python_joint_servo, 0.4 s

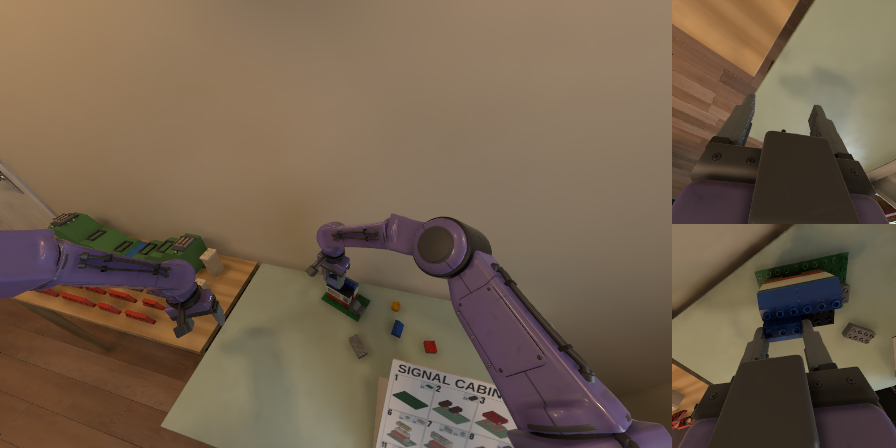R joints 104 -3 34 60 -24 -64 96, 591 -52 121, 0 0 -100, -64 -77 0, 46. L joints 134 22 2 106 -25 -36 29, 475 325 141, 0 0 -100, 9 -100 0, 73. Torso joints 824. Base. Camera 134 -9 769, 75 -8 -65, -11 -99 0
right.servo_j([1.817, -0.046, 0.600, 1.052, -0.424, -1.115, 1.683])
right.gripper.move(0.046)
left.servo_j([2.340, 0.391, 0.027, 1.843, -0.428, -0.624, 0.504])
left.gripper.move(0.073)
torso.move(0.824)
base.move(0.000, 0.000, 0.000)

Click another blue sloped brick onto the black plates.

right.servo_j([1.792, -0.051, 0.592, 1.032, -0.430, -1.102, 1.672])
right.gripper.move(0.037)
